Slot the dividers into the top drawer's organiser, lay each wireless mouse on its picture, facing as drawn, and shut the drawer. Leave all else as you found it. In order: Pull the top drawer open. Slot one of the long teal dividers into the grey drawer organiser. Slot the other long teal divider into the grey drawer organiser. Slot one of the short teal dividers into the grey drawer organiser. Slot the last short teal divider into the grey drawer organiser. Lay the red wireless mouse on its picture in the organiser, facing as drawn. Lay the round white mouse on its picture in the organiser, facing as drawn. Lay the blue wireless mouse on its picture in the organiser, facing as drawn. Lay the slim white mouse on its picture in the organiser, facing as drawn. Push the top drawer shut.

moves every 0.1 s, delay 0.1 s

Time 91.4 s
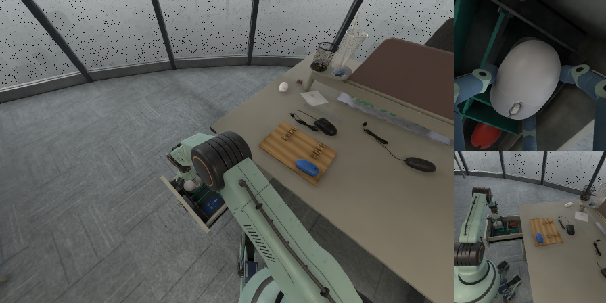C556 R458694332500600500430500572073t500452646i538520646m463519646e502571290 E509557

R500514500
R500513500
R500511500
R500507500
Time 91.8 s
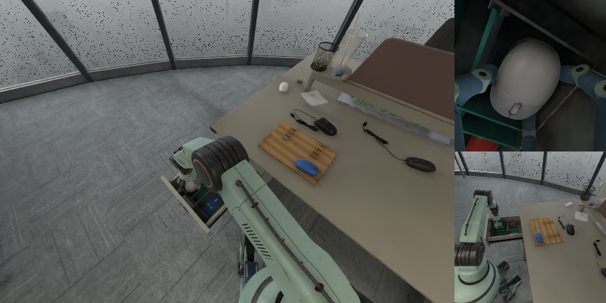C556 R458700332500600500430500572073t500452646i538520646m463519646e501575291 E509557

R500506499
R500506499
R500504500
hold
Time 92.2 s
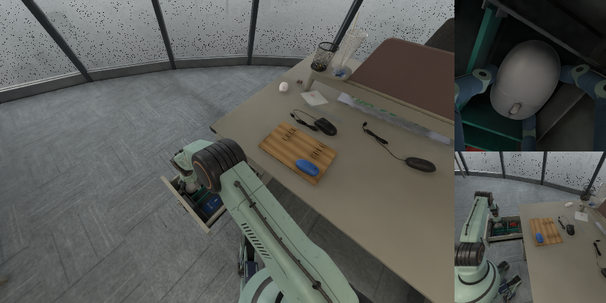C556 R458703332500600500430500572073t500452646i538520646m463519646e501577291 E509557

hold
R500501500
Rt500508499i496494499m505494499
Rt500501500i500500501m501500500
Rt500498500i502501500m498501500
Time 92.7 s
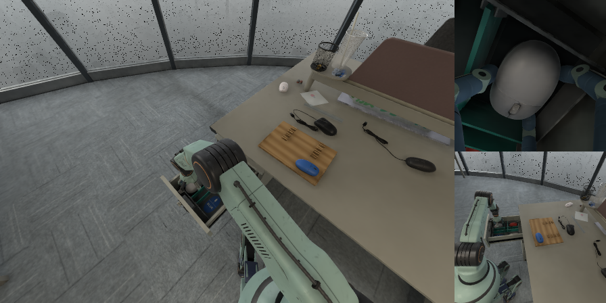C556 R458703332500600500430500572074t500451646i539521646m463519646e501577291 E509557

Rt500498500
hold
hold
R500497500i501501500
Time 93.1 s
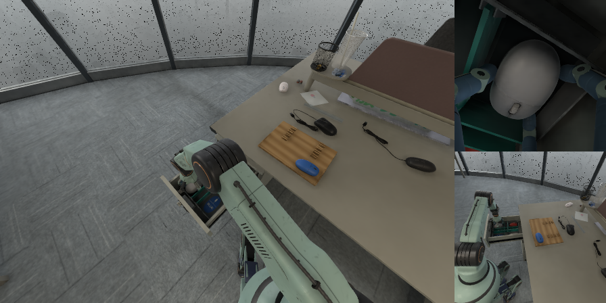C556 R458703332500600500430500572076t500450646i540521646m463520646e501577291 E509557

R500488500m498501500
R500476500m498500500
R500466500t500501500i502501500m497502500
R500457500t500503500i502502500m497503500
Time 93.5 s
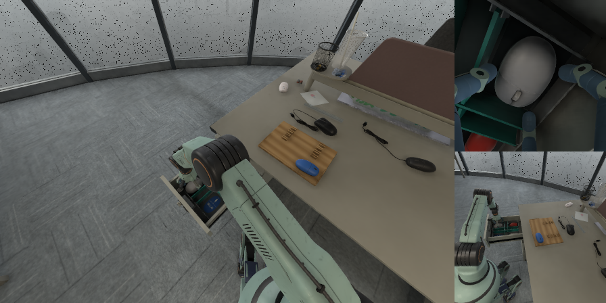C556 R458693332500600501430500572078t500449646i541522646m461521646e502569290 E509557

R500448500i501502500
R500442500
R499437501
R499436501
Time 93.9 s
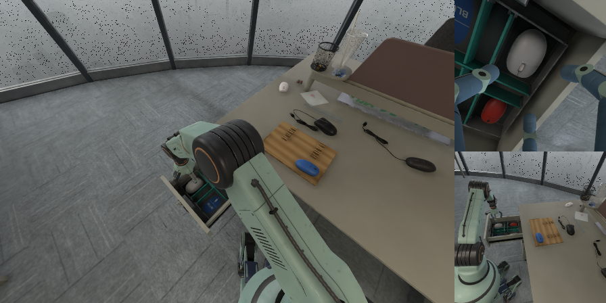C556 R458669332500600501430499572080t500452646i541524646m459523646e507552285 E509557

R500437500
R503439500
R507444500
R516454500499503500500
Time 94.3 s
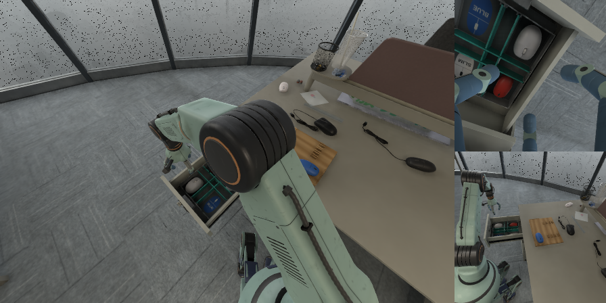C556 R459643332500600501430499572080t500452646i541524646m458523646e514538279 E509557

R528465501499508500500
R541477501500514500500
R552488501500518499500
R559495500500519499500
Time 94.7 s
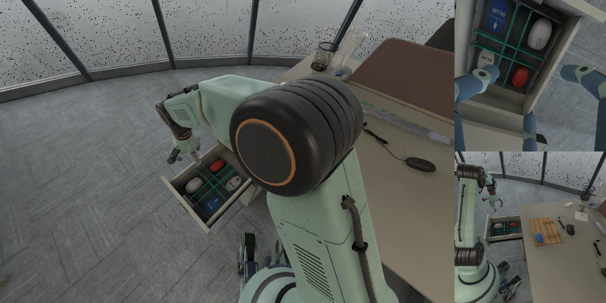C556 R476632332500600501445499583080t500452646i541524646m458523646e526527274 E509557

R563499500499519499500
R564500500499519500500
R564500501500519500500
R565499501500519499500
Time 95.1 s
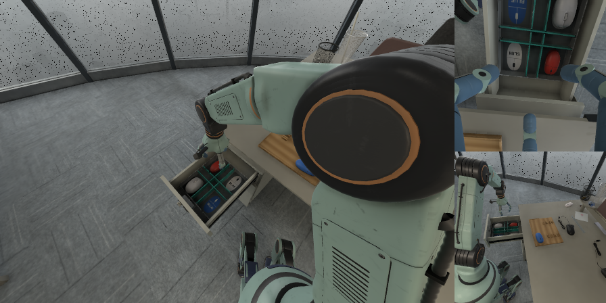C556 R504631331499600501471499596080t500452646i541524646m458523646e540520270 E509557

R563500500500519499500
R563500500500519499500
R563500500499519499500
R565500501499519499500
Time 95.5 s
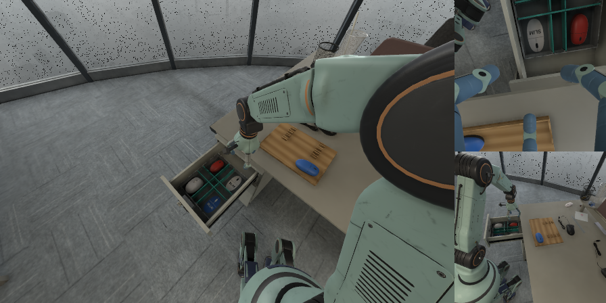C556 R531631331499600500499500600080t500452646i541524646m458523646e551515266 E509557

R564500501500519499500
R562500500500518499500
R564500500500519499500
R564501501500519499500
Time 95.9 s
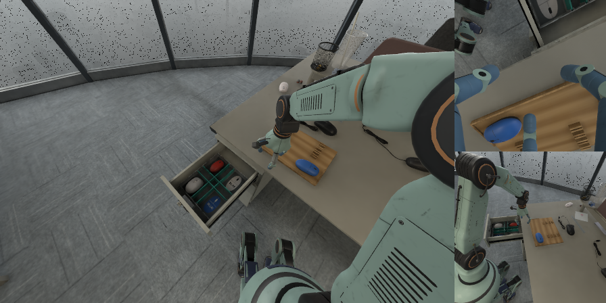C556 R559631331499600500527500596080t500452646i541524646m458523646e559514263 E509557

R562501501500519499500
R557501500499519499500
R551501500499519499500
R546506501500516499500
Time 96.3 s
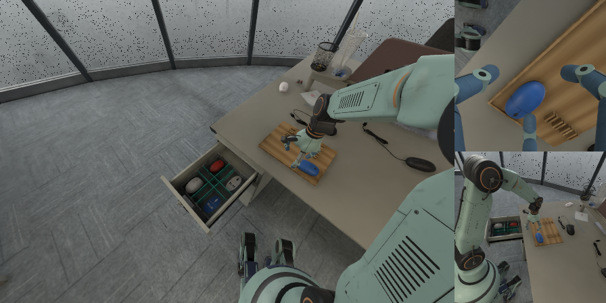C556 R586632330499600500556501583080t500452646i541524646m458523646e566515265 E509557

R545514500500511499500
R537515500500506499500
R518508500
hold
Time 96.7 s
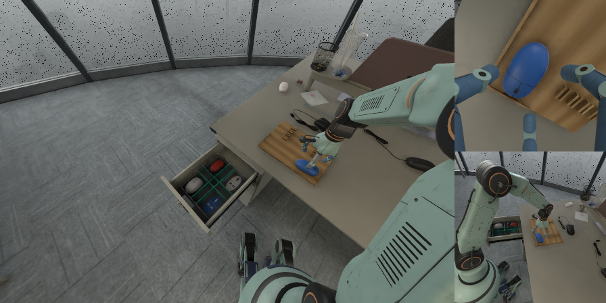C556 R598636330500600500562501578080t500452646i541524646m458523646e572519269 E509557

hold
hold
hold
R503511499t500499500i501501500m499502500
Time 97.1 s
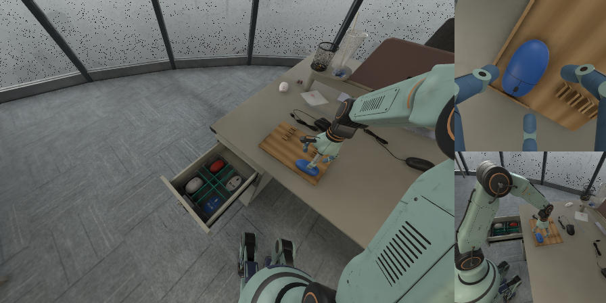C556 R598636330500600500562500578080t500452646i541524646m458523646e572519269 E509557

R506522498501499500500
R506523499
R503519500
R501517500
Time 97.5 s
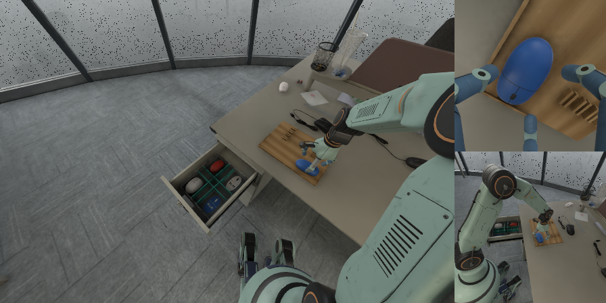C556 R600645330500600500562500579082t500451646i542524646m458525646e574522273 E509557

R500516499
R500510499
hold
hold
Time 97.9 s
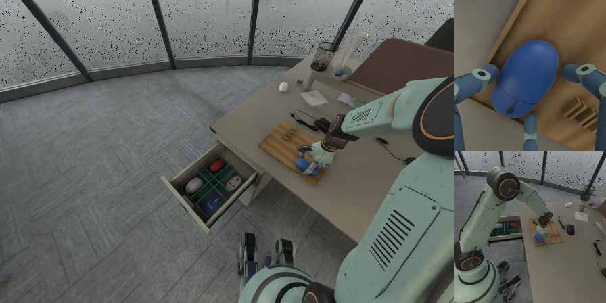C556 R600649329500600500562500579082t500451646i542524646m458525646e575524275 E509557

hold
Rt500505500i496497500m504497500
hold
Rt500505500i496498500m504497500
Rt500505500i496498500m504497500
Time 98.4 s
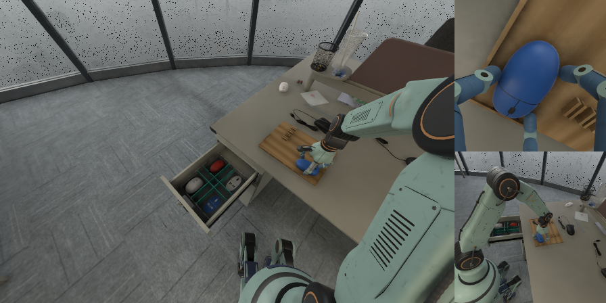C556 R600649329500600501562500579074t500455647i539522646m461522646e575524275 E509557

Rt500505500i496498500m504498500
Rt500505500i496498500m504498500
Rt500501500i500500501m500500501
Rt500505499i494496499m506496499
Rt500510498i487491497m513492497
Rt500515496i482488495m517490495
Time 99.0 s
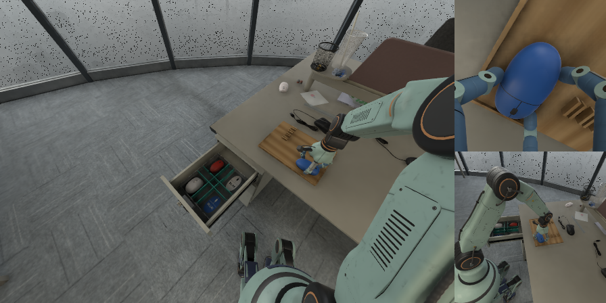C556 R600649329500600501562499579067t500458647i536522647m465521646e575524275 E509557

R500497500m514491496
R500491500t500517496m512490497
R500480500i489488496m510489497
R500469501t500516496
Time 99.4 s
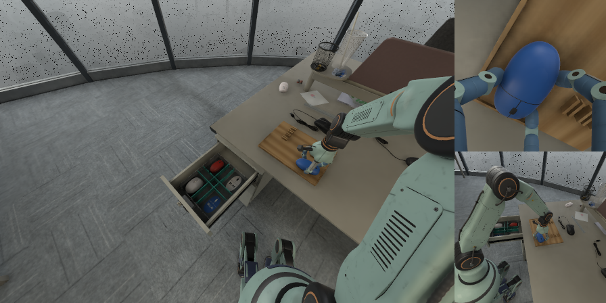C557 R600645329500600501562499579061t500459646i531521646m469520646e574522273 E509557

R495465501500499500500
R487469501500497501500i490487496m510488496
R473478502499491501500
R455488503499484500500
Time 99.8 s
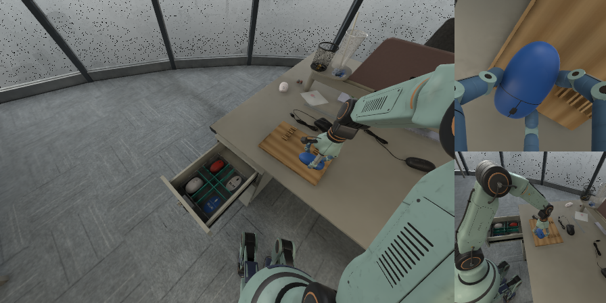C556 R596633330500600501559500581061t500458646i531520646m469520646e570517266 E509557

R443496504500480500500i490487496m509487496
R437499504500479500500
R436500503500479500500
R437500501500478501500i491487497m508488497
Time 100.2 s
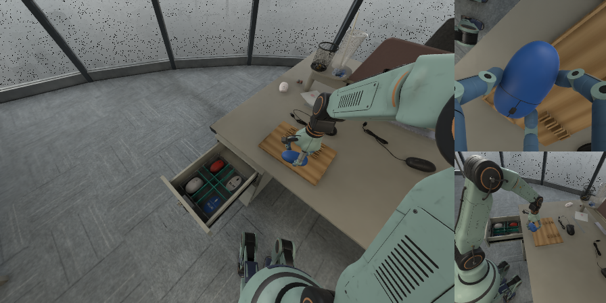C556 R568631332501600500529500596061t500458646i531520646m469519646e562515265 E509557

R439500499500479501500
R439500496500479501500
R440500492500478501500i492486497m508488497
R441500488500478501500
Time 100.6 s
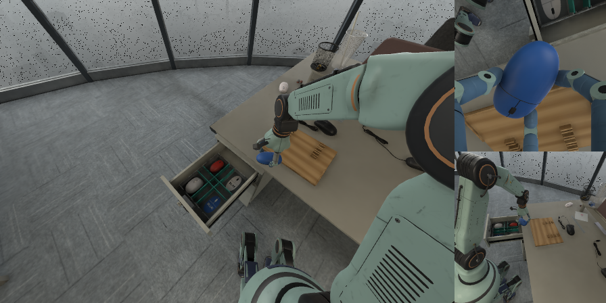C556 R542631330501600500497500600061t500458646i531520646m469519646e554514264 E509557

R441500484500479501500
R441500480499479501500i492487496m507487497
R443500477499479501500
R445500474500479501500
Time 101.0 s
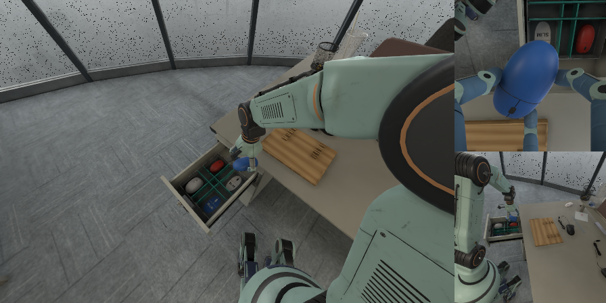C556 R519631324500600500469500595061t500457646i532519646m469518646e547514263 E509557

R446500472500479501500i493487496m506488497
R448502471500479500500
R452508473499480500500
R461516478499483501500
